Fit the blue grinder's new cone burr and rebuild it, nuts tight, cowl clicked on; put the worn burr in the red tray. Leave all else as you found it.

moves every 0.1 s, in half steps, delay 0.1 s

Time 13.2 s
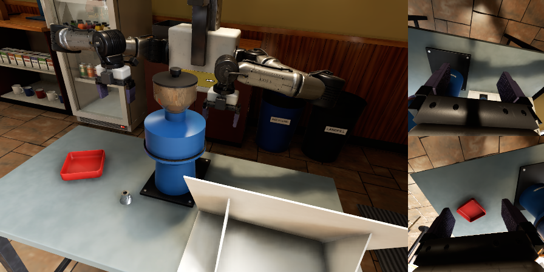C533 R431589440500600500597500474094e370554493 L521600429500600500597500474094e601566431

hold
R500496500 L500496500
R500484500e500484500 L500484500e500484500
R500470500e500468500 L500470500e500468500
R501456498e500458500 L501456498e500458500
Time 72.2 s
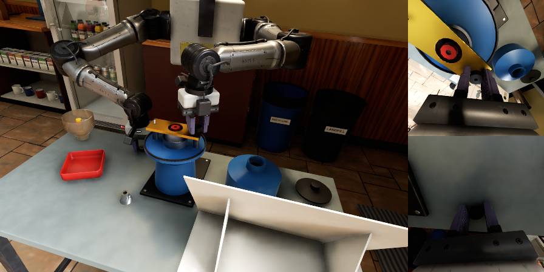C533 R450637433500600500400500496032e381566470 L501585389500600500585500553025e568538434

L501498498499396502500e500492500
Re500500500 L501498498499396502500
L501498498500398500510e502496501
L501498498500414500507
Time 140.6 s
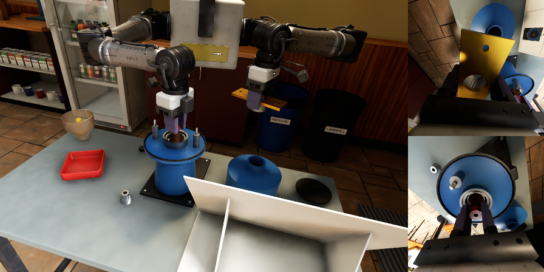C533 R486587393500600500537500593022e420546442 L545573410500600500439500421058e616535450

R499500502500394500500
R499500502500394500500e501494498
R499500502502394501500
R497500501500392500500
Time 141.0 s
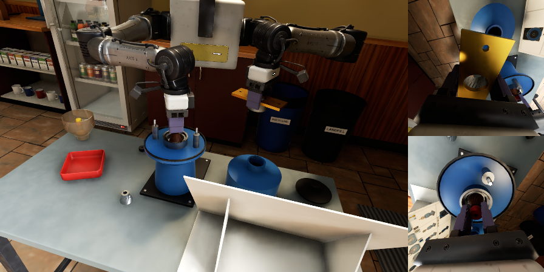C533 R486587393500600500460500592022e421545442 L545573411500600500439500421058e616535450

R497500501500392500500
R498500499500392500500e500494500
R500500500500392500500
R500500500500394500500
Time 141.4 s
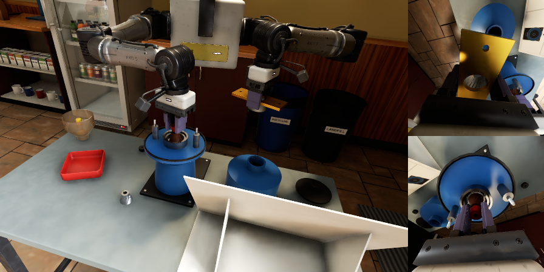C533 R485587393500600500406500535022e420545442 L545573411500600500439500421058e616534450

R500500500500396500500
R500500500500410500500
R500500500500432500500e501490498
R500496500500462500500
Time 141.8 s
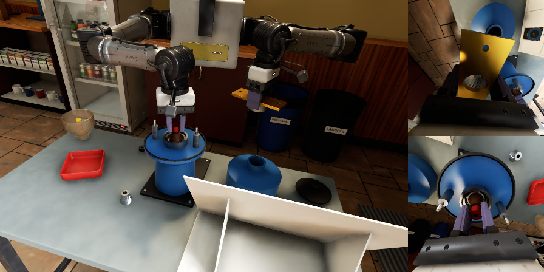C533 R485587393500600500405500470022e420544442 L545573411500600500439500421058e616535450

R498492499500486500500
hold
hold
hold
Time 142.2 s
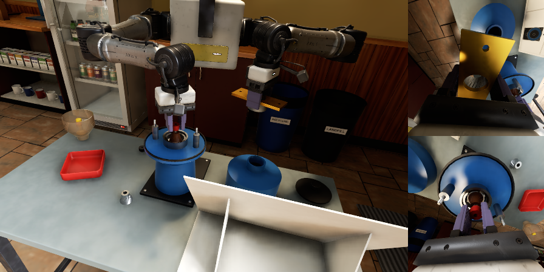C533 R485586393500600500407500464022e420543442 L545573411500600500439500421058e616535450

R498478499500502500500
R488458497500504500500
R451452492499508502500
R416464490500512500500
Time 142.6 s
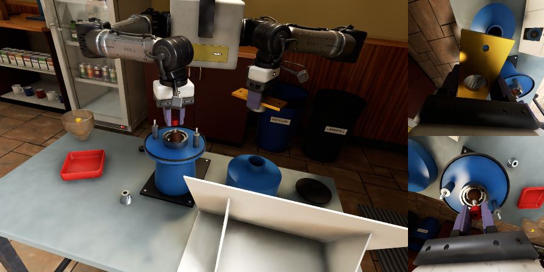C533 R481579392500600500406500467022e418540443 L545573411500600500439500421058e616535450

R392488487500518500500
R384514485500524500500
R388538485500528500500e432516532
R397558486500532500500e442524531
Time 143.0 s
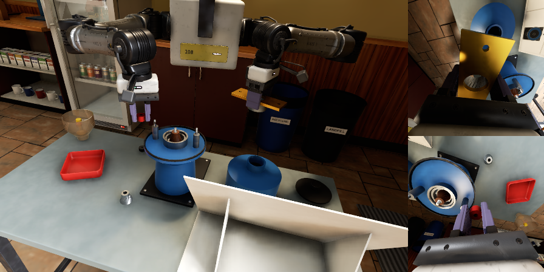C533 R457581389500600500401500483022e402542450 L545573411500600500439500421058e616535450

R408576487500536500500e454536526
R420592490500538500500e461540526
R435602492499536502500
R447608495499534502500
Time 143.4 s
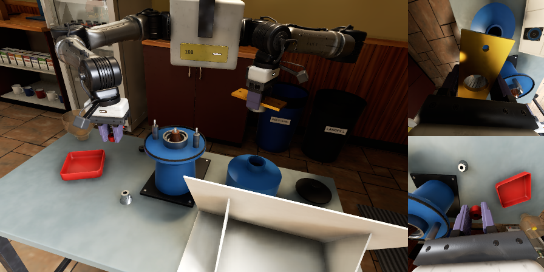C533 R439600387500600500401500510022e394550455 L545573411500600500439500421058e616535450

R462614494500530500500
R473618495500524500500
R483610497499518502500
R491596499497512501500
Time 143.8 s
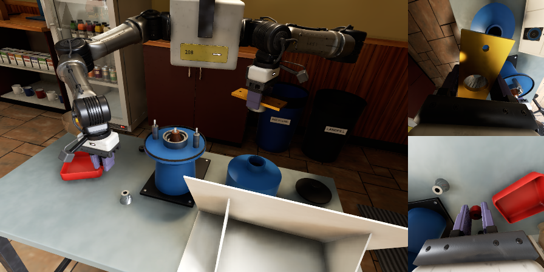C533 R433625386500600501404499529022e395562457 L545573411500600500439500421058e616535450

R498572499498508499500e513528501
R498548499
R499524497
R500514500
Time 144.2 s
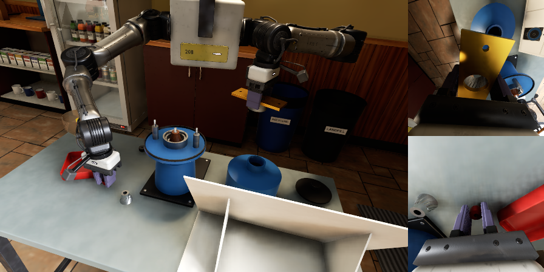C533 R432637386500600500405500533022e397567457 L545573411500600500439500421058e616535450

R503506499
R501502498
hold
R500500500
R500500500500500500510
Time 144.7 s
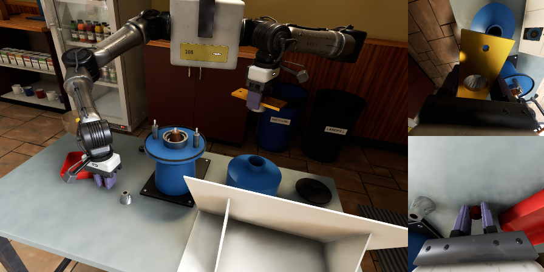C533 R432637386500600500405500532022e398568457 L545573411500600500439500421058e616535450

R500500500500500500509
hold
hold
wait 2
R501496498
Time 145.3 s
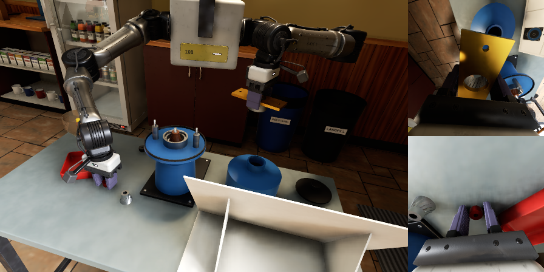C533 R432638386500600500405500532031e398568457 L545573411500600500439500421058e616535450

R501478498
R500456500
R500430500
R504410500
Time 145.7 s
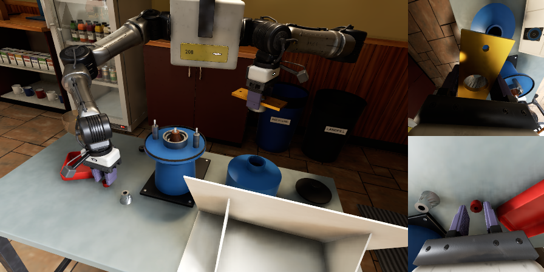C533 R432629387500600500405500532031e395564457 L545573411500600500439500421058e616535450

R514396499
R527390502500500500504e496448491
R539392505e503446488
R551396504e511450486
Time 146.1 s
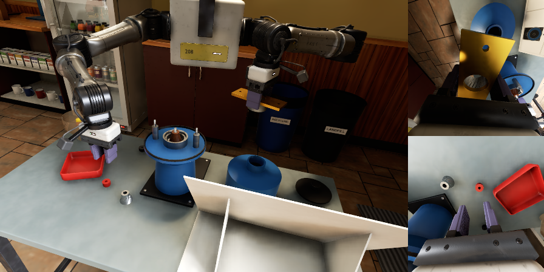C533 R438606387500600499405500532032e393553456 L545573411500600500439500421058e616535450

R561404506e520456482
R572410508
R583420509
R591428512
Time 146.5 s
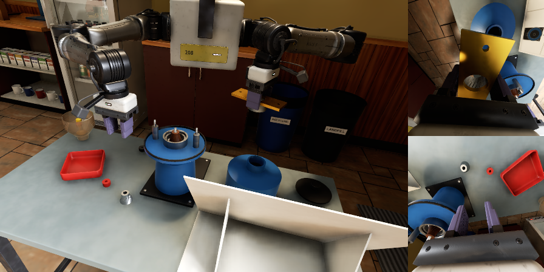C533 R453586389500600499405500532035e400544451 L545573411500600500439500421058e616535450

R600442512
R604460513
R607484512e567486472
R598508511
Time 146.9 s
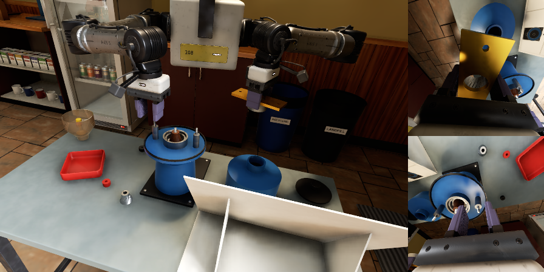C533 R475577392500600500405500532035e413540445 L545573411500600500439500421058e616535450

R572538508
R541562506
R517558503
R503544499
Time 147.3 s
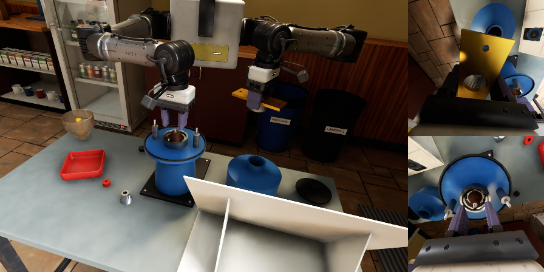C533 R485587393500600500405500532035e420545442 L545573411500600500439500421058e616535450

R498526499
R498516499500500500477
hold
hold
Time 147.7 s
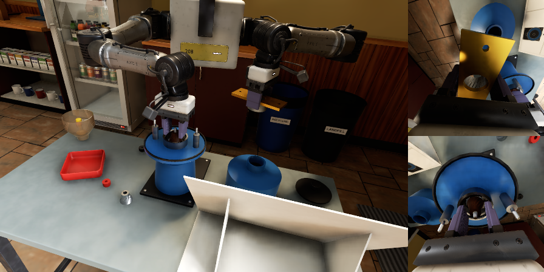C533 R485591393500600500405500532030e420547442 L545573411500600500439500421058e616535450

hold
hold
hold
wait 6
R498476499
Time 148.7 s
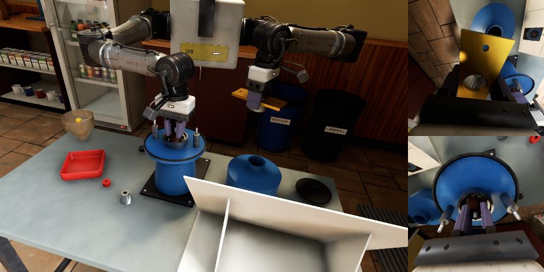C533 R485591393500600500405500532021e420547442 L545573411500600500439500421058e616535450

R498450499
R498430499
R493422500e497454501 Le500500500
R472422504e480450507
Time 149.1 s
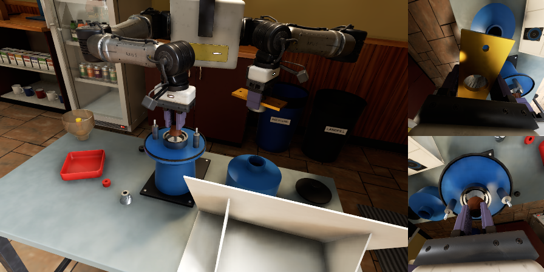C533 R485580393500600500405500532021e420540442 L545573411500600500439500421058e616535450

R446434510e456464516
R415466517e429490526
R396496520e411506536
R387526522e406516545
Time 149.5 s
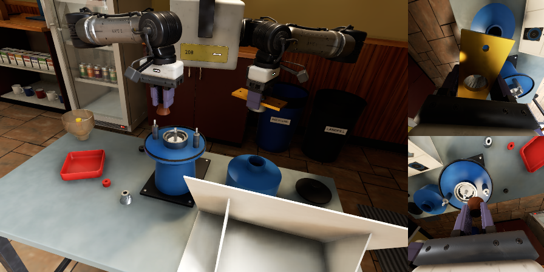C533 R471570396500600500405500532021e406536448 L545572411500600500439500421058e616534450

R389542523e411522549
R393550523
R397556521
R400562520
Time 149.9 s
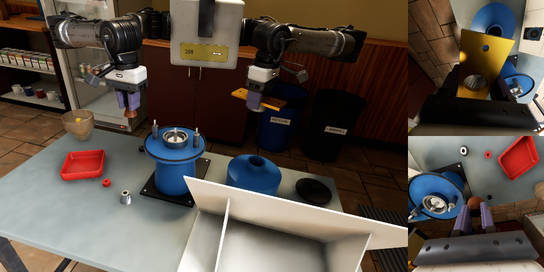C533 R448579401500600500405500532021e388542459 L545573411500600500439500421058e616535450

R403564519
R405570519
R408574518
R414578516e459522550
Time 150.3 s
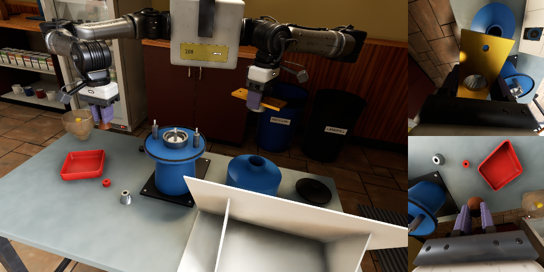C533 R427594405500600500405500532021e376549471 L545573411500600500439500421058e616535450

R419582515e466522545
R429582514e476526537
R445578511e484524528
R465562507
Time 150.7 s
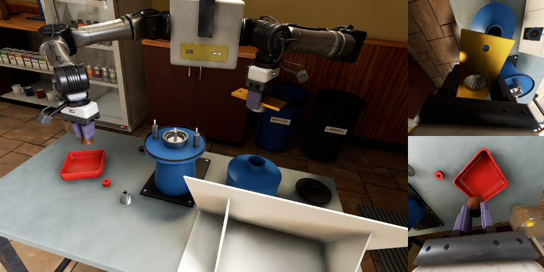C533 R410611409500600500405500532021e370554479 L545573411500600500439500421058e616535450

R480544502
R492526498
R499514497
hold
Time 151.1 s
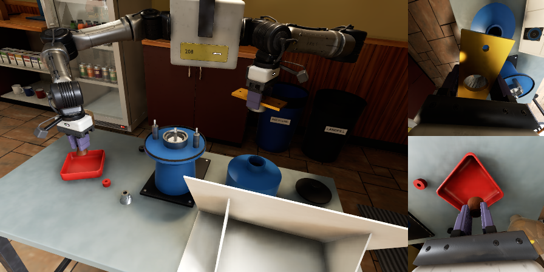C533 R406620409500600500405500532021e370557480 L545573411500600500439500421058e616535450

R500500500
hold
hold
R501514498
R502530497
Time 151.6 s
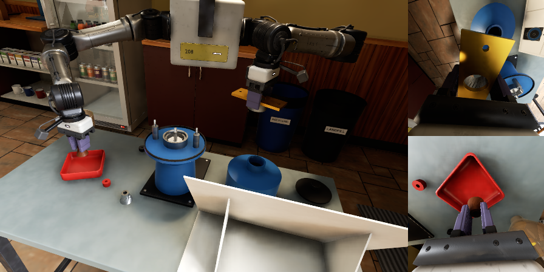C533 R406621409500600500405500532021e370557480 L545573411500600500439500421058e616535450

R502538497
R500536496
R499530497
R501518498
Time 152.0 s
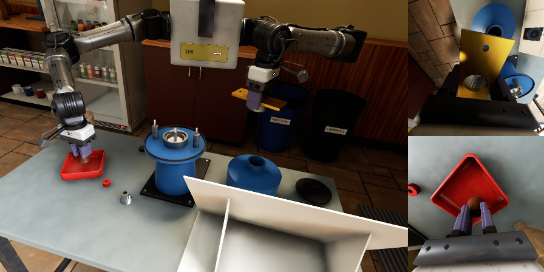C533 R406629409500600500405500532021e372561479 L545573411500600500439500421058e616535450

R501510498
R498506499
R498504499
hold
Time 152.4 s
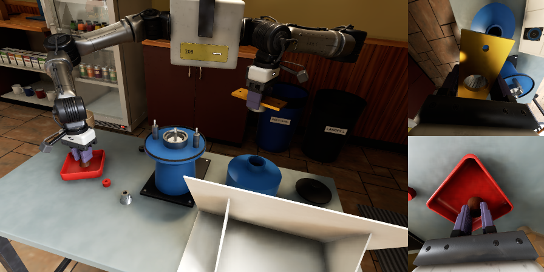C533 R406631409500600500405500532021e372562479 L545573411500600500439500421058e616535450

R501498498
hold
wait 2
R500500500500500500515
hold
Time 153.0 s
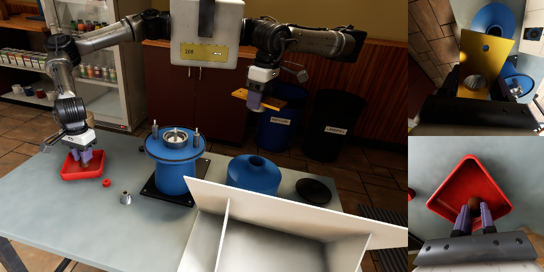C533 R406632408500600500405500532021e372562479 L545573411500600500439500421058e616535450

hold
hold
hold
hold
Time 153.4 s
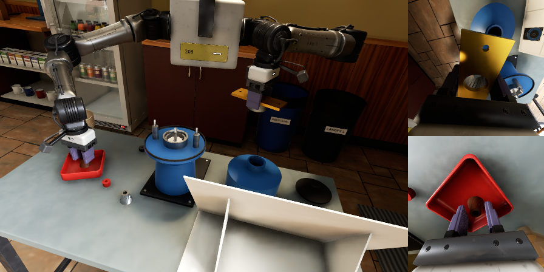C533 R406632409500600500405500532036e372562479 L545573411500600500439500421058e616535450

R500488500
R500466500
R507452492500502500500
R520448482500504500500
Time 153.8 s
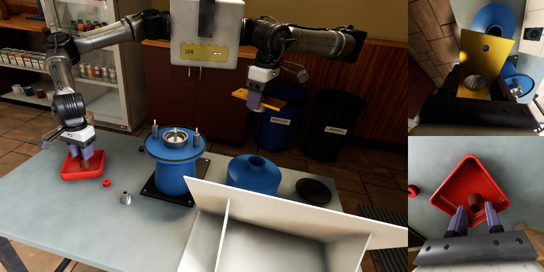C533 R407626408500600500406500533036e371559479 L545573411500600500439500421058e616535450

R545458464500508500497
R573474443500512500500e551496437
R591490428500518500500e572502422
R596502424500522500500e584510420
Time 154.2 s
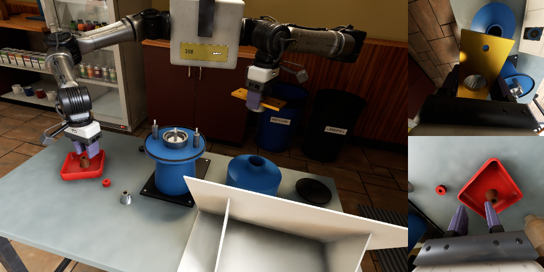C533 R420619397500600500409500541036e381558467 L545573411500600500439500421058e616535450

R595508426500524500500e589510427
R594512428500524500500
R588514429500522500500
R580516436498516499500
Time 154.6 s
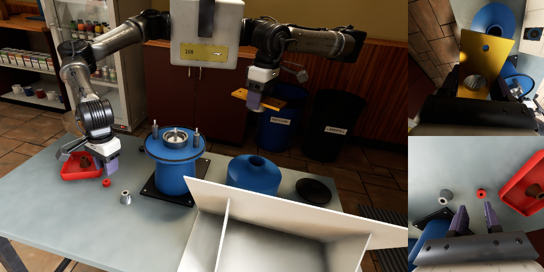C533 R440622381500600501418499557033e403561452 L545573411500600500439500421058e616535450

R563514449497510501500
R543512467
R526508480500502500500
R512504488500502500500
